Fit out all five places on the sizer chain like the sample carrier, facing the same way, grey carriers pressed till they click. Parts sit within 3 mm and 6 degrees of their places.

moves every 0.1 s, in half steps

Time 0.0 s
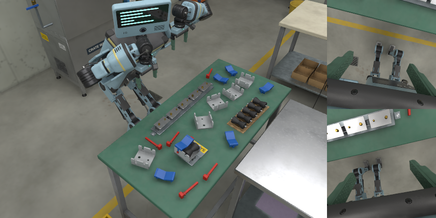C544 R474722538501600500434500425110e405698521 L521721625500600500435500424110e562694684

hold
R500496500 L500496500
R500486500e509506493 L500488500e505500491
R499474502e517504489 L499474502e507494486
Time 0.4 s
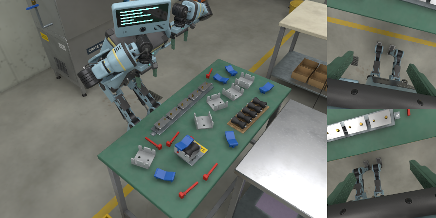C544 R474720538501600500434500425110e406699520 L521719625500600500435500424110e562694683

R500466500e516492491 L500464500e505484487
R500456500498500499500e512478496 L500456500e500476487
R498444499e508464503 L497446501498500499500e498468489
R497448501e502456505 L497450501e496466492
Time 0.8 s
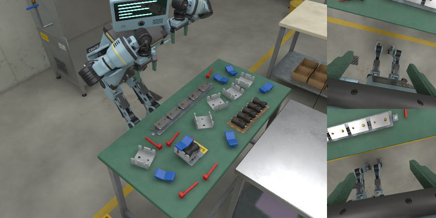C544 R474709538502600499434500425110e408694519 L521709625500600499435500424110e562689680

R499454502e498456506 L500454500e496466494
R500460500e498458506 L502458501e497466497
R500460500e498458506 L500458500e497464497
R500456500e498458506 L498458499e496462499
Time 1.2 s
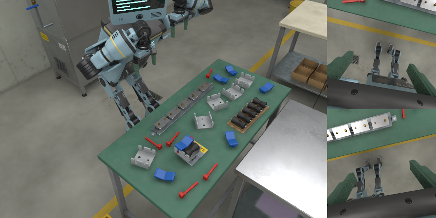C544 R474700538501600499434500425110e408685521 L521699625500600500435500424110e562681680

R500454500e498456506 L497456501e494462498
R500458500e496458505 L499458502501500498500e496462501
R499458502e496460505 L500460500e496462501
R499458502e496458505 L500458500e495462502
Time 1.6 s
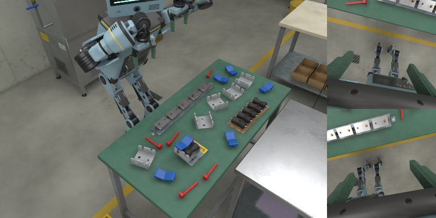C544 R474691538501600499434500425110e407675522 L520690625501600500435501424110e561673679

R500454500499500497500e495456507 L500454500e494460504
R498456499e495456507 L500454500498500499500e492458505
R498458499500500500500e497458508 L498458499e491460507
R500464500e499462508 L500464500e491462507
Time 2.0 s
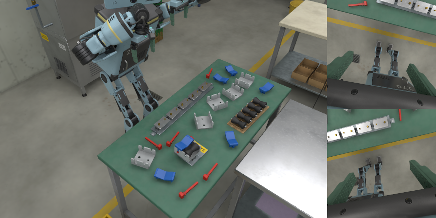C544 R474682538502600499434500425110e407666523 L520682625502600499435500424110e559664680

R502466501e499464508 L500466500e491466507
R503470499e499466508 L503468499501500503500e491466507
R503480499501500503500e495464509 L503478497e491466512
R503494497 L504492495
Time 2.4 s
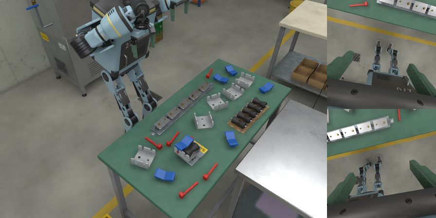C544 R474676538501600499434500425110e406658525 L521675625501600500435500424110e557657682

R503504497 L503504497502500501500
R501508496
hold
hold
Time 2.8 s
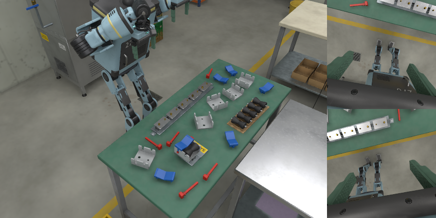C544 R475677537501600499434500425110e406658525 L521676625500600501435501424110e557657682

hold
B503499499
B511498495
B525495489
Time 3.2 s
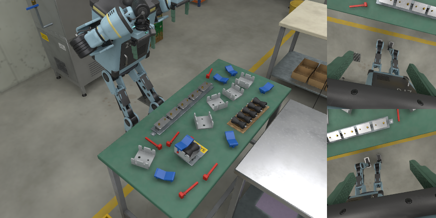C544 R474676536501600499434500425110e406658524 L522675622501600500434500425110e558656680

B538491483
R508502490502500501500 B549488478
B557487474
B560486473
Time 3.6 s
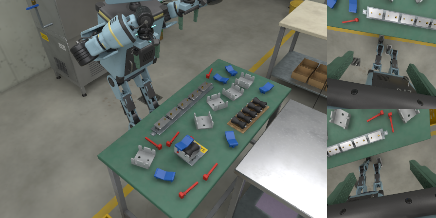C544 R480677514501600500429500430110e410658510 L533676597500600500429501429110e571656656

B560486473
B556487474
B549489477
B539491482
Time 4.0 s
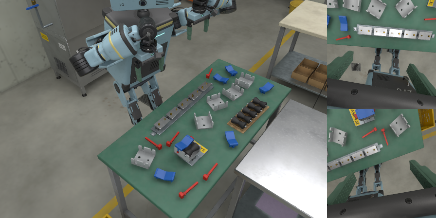C544 R483677493501600500424500435110e413658492 L542676573500600501425501434110e585656625

B527494488
B513497494
hold
hold
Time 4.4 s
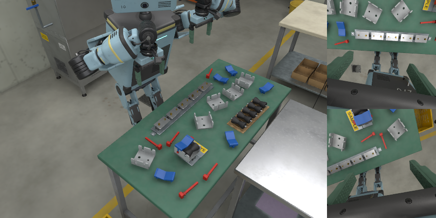C544 R483677486501600500423500437110e414658486 L544676565500600501423501436110e588656616

hold
hold
hold
hold
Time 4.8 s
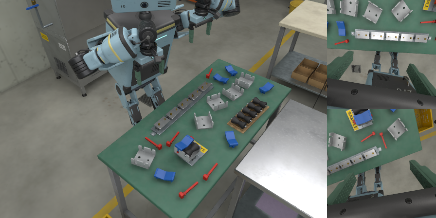C544 R483677487501600500423500437110e414658486 L544676565500600500423501436110e588656616

hold
R497492497500498500500 L503492503
R493486489500494500500e493488506 L509486503e500484513
R489488477500488500500e488484509 L520486503e503484522
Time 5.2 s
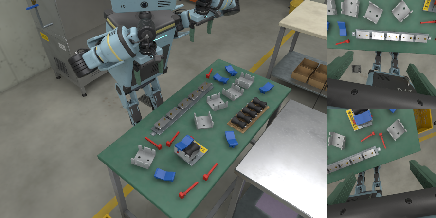C544 R483675486501600500424500435110e414657487 L545674565500600500423501436110e588655617

R484492469500484500500e485490505 L528492506e503492527
R480500463500482500500e487500502 L537502509e512500532
R478506460500480500500e480502501 L546510513e513506539
R479522458500478500500e476502502 L552526515e516510549
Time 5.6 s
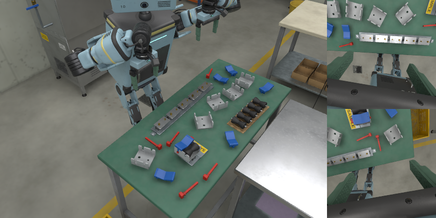C544 R479675478501600500433500426110e410656488 L552674567500600500423500436110e590655624

R479540458500478500500e469502504 L555546514e517510559
R479564458500478500500e464514500 L555570514e513510562
R477584458500478500500e464532493 L555590514e517522564
R480598456500480500500e468548488 L557600512e523542553
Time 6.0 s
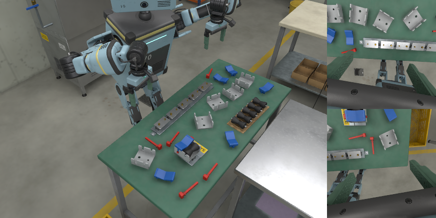C544 R473690468500600500448500414110e403659487 L566691571500600501423501436110e594658637

R479604458498480499500e467550490 L557602512e520558544
R480608461500480500500 L557606514e519558541
R483604466500482500500 L555606514
R487604476500486500500 L555606514
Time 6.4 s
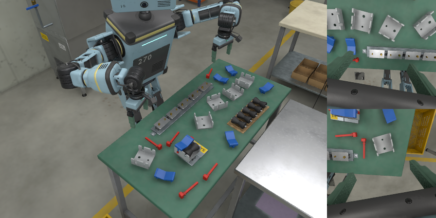C544 R470713460500600500461500408110e397670485 L578714574500600501423501436110e598670646

R491606484500492500500 L557606514
R496606492 L557604512498500499500
R499606497 L557604512
R500604500 L557604514
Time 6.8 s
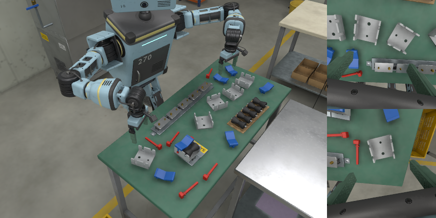C544 R469736458500600500463500407110e395679484 L590737577500600501423501436110e599681653

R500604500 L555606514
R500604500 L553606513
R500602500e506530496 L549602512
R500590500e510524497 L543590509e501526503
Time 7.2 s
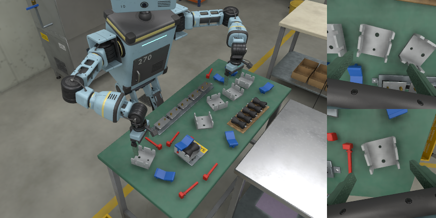C544 R469759458500600500463500407110e396687483 L600760580500600501423501437110e599690656

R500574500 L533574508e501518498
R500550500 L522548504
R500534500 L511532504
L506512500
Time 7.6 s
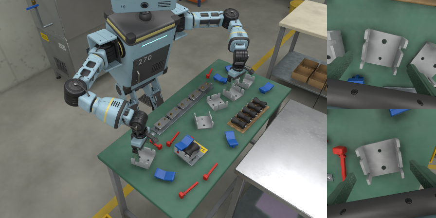C544 R469768458501600500463500407110e398691482 L605769581501600501423501437110e600694655

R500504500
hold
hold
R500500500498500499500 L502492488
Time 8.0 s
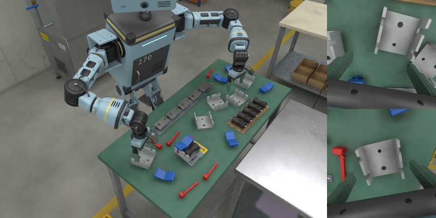C544 R469769458501600500463500407110e398691482 L605770581501600501423501437110e600694655

R501500498 L505488474
L506494453
L509506441
L508510448
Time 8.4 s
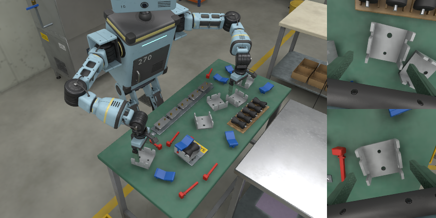C544 R469769458501600499463499407110e398691482 L607769571501600501423501437110e600694646

L506508466
L502502484
hold
hold
hold
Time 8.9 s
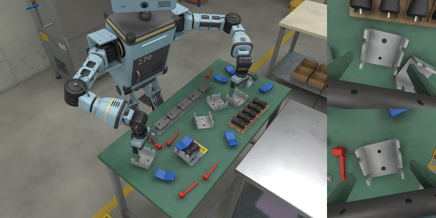C544 R469768458501600499463499407110e398691482 L607770568501600501423501437110e600695642

R500512500 L503512497
R498524499 L504524495
R500536500 L501538496
R500540500 L501542496e498512487
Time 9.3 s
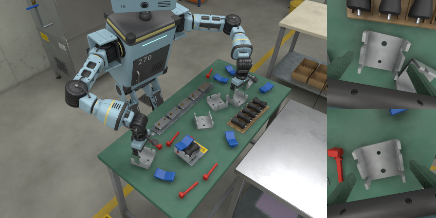C544 R469773457501600499463499407110e399693482 L607774567501600501423501437110e600697640

R500540500 L501542498e498510489
R501536498 L500536500
R500528500 L500528500
R500518500 L500520500
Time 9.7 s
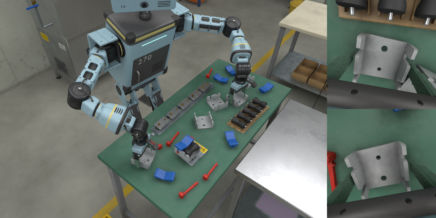C544 R469781457501600499463499407110e401696482 L608782567501600501423501437110e600699638

R500508500
hold
hold
L500500500
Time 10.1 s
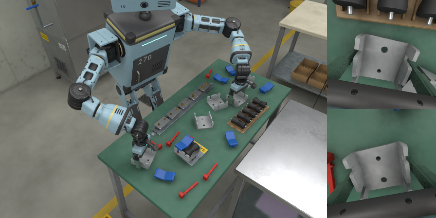C544 R469782457501600499463499407110e401697482 L608783567501600501423501437110e600700638

R500500500502500501470 L500500500500500500470
hold
hold
hold
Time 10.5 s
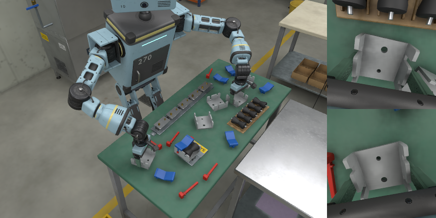C544 R469782457501600500463500407092e401697482 L608783567501600501423501437092e600700638

R502496501500498500500 L500498500
R502482505500496500500 L500482500
R505460510500492500500 L500458500
R510428525500484500500e487466502 L496428501500502500500
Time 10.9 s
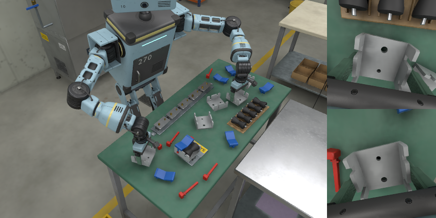C544 R470776459501600500467500406091e400695482 L608777567501600501422501437091e600698639

R518410545501474498500e487460502 L489410502500508500500
R525420565500460500500e496466501 L466420505500522500500
R532448582500450500500e509480499 L437448509501540503500
R540474594500442500500e525490494 L409474511502558501500
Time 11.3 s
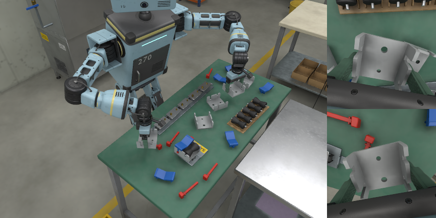C544 R476761474501600499498499400091e399689482 L598763568500600500411500455091e600692643

R542492601500436500500e537494492 L389490513500570500500
R543502605502434501500e548498490 L377502517500578500500
R544498606500434500500e557496491 L373498515499580502500
R541500602502436501500e564500494 L373502515502580501500
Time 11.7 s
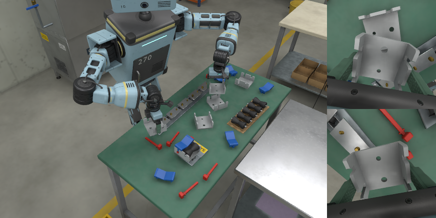C544 R485761497501600499545499411091e409688480 L572762571500600500401500511091e600692641

R540502595503442499500e565500496 L376502514500578500500
R533510578501452498500 L382508514499572502500
R526514563500460500500 L395516515499564502500e492508440
R517510542500472500500 L424512510500548500500
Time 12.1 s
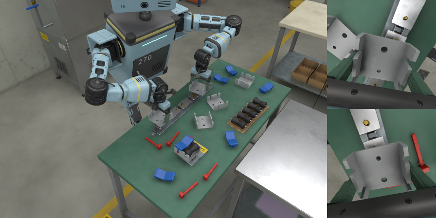C544 R492763513501600500573499431091e423688480 L548764574500600500419500559091e600693630

R510508525500484500500 L453508506500530500500
R504506512 L478504503502514501500
hold
R500500500
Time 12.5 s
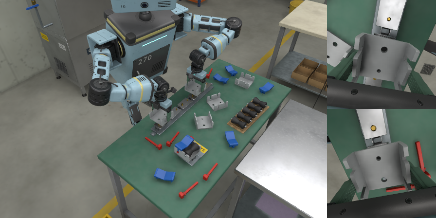C544 R492764515501600500576499435091e426689480 L544765574500600501425500566091e599693625

hold
hold
R500502500 L501502498497500501500
R503508499 L501508498
R502520501 L501522498
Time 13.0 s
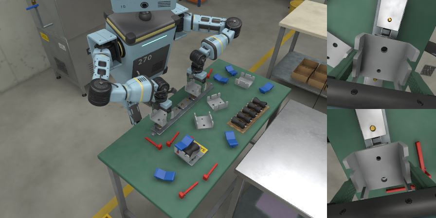C544 R493765515501600500576499434091e426690480 L544767574500600500425500566091e599694626

R500530500 L501532498
R500530500 L500530500
R500524500 L499524502
R500520500 L500520500
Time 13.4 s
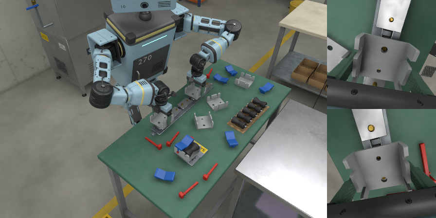C544 R493771515501600500576499435091e427693480 L544773574500600499425500566091e598698625

R500520500 L500518500
R498522499 L500522500
R498526499 L500526500
R498530499501500503500 L500528500
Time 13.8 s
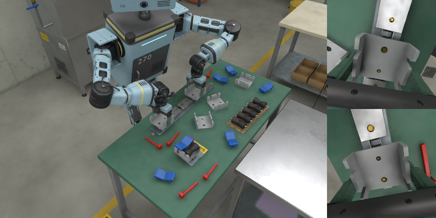C544 R493773515502600499576498435091e427694480 L544774574500600499425501566091e598699625

R498532499 L500530500
L500526500
R498524499
hold
hold
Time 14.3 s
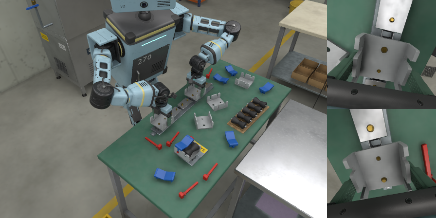C544 R493774515501600500576499435091e427695480 L544775574500600500425500566091e598699625

R498512499 L500512500
R498500499e500492500 L500502500
R498496499 L500498500
R498494499 L500496500
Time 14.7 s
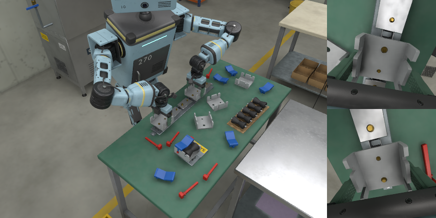C544 R493774515501600500576499435091e427694480 L544775574500600500425500566091e598699625

L500494500
hold
hold
R498494499500500500512 L500496500500500500512
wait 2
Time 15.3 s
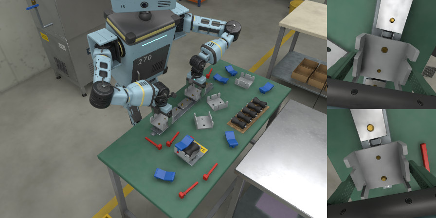C544 R493772515501600500576499435103e427693480 L544774574500600500425500566103e598699625

hold
R500494500 L499492502
R499474502 L499474502
R502454501 L501454503
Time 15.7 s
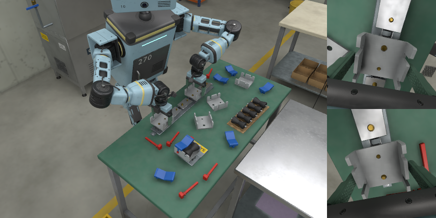C544 R493770515501600500576499435103e427692480 L544771574500600500425500566103e598697625

R506440502500498500500 L506440502500502500500e505460510
R516446502500494500507 L522448510500510500507
R529470502499488502500 L546472519500522500500
R547492505501480503500 L574492531500538500500
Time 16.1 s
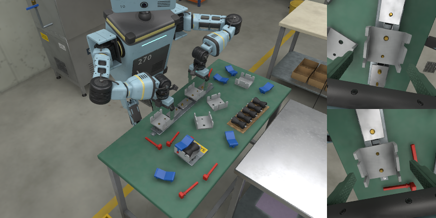C544 R496760515501600500578499438110e429687480 L548761576500600500430500572110e600691632

R564500506500474500500 L598500540501550498500
R576500508500470500500e569498515 L613502547501556498500
R585500507500466500500e578498520 L618502550501560498500
R589500507501464498500e578502524 L619500548501560498500
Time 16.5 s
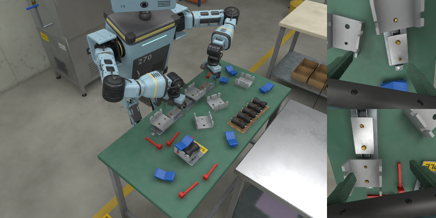C544 R512759516500600500590500457110e443687483 L571761586500600500464500593110e599690655

R591502508501464498500 L618502550501560498500
R591500508501464498500 L619500548500562500500
R591502508500464500500 L619502548501562498500
R591508508498464499500 L616508549499560497500
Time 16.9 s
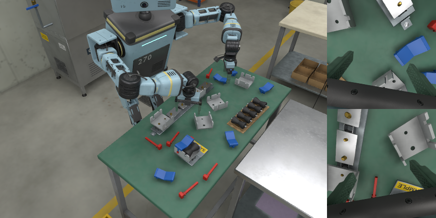C544 R531760518500600500598500482110e460689490 L597761596500600501507499600110e595690671

R586518508499466497500 L616518549499560497500
R574526506499470497500 L615528546501560498500e495500515
R561534503501474498500e551522540 L606534541501556498500e499500502
R544536501500482500500 L586532533501544498500e501504496
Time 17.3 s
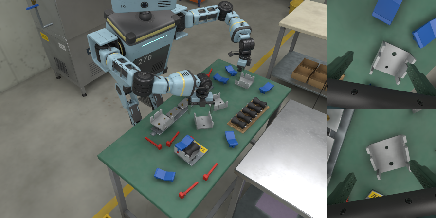C544 R547765520500600500600500505110e473694499 L621767607500600501548499588110e594691675

R529524502499488497500 L558526523501530498500e502504494
R514516503 L529516513500518500500e502502494
L511506504
R501500498500500500500 L503500499499502497500
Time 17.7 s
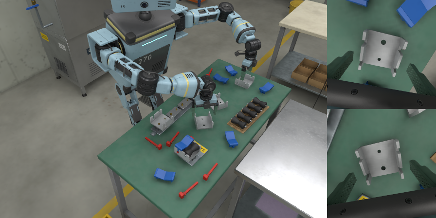C544 R551768520501600500599499511110e477696503 L629770611499600501560500580110e594692674

hold
hold
R500512500 L498510499
R500524500 L497524501502500501500
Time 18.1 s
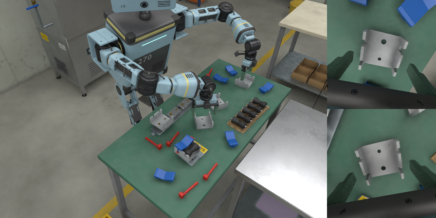C544 R551769520501600500599499511110e477697503 L629771610501600500560499580110e594692675

R499538502 L497536501
R502542501 L500540500
R502542501 L500540500
R500536500 L499536502
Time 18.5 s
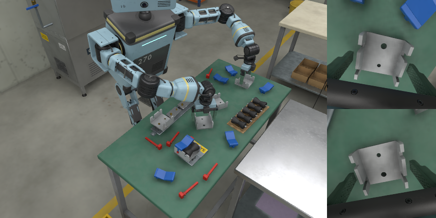C544 R551776520501600500599499511110e478702504 L629778611500600502561499580110e595694672

R500528500 L500528500
R498520499 L500518500
L498508499
R500502500
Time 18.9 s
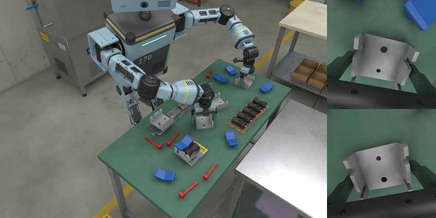C544 R551782520501600500599499511110e478705505 L629783611500600502561499579110e595695671

L500500500
hold
R500502500500500500470 L500500500500500500470
L500500500
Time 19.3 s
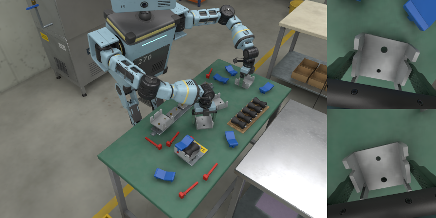C544 R552782520501600500599499511106e478705505 L628783611500600501561499579106e595695671

hold
hold
R499496502 L498498499
R495480502500504500500 L492482499500494500500
